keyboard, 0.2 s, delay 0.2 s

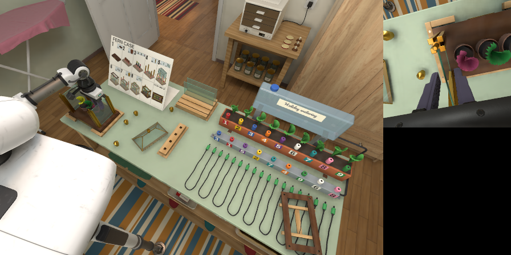R -450 769 646, 0 100 0, -86 0 50, 24. Base. Camera 916, 1 83 56, 100 -1 0

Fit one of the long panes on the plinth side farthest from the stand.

> d9 r26 w3 e2
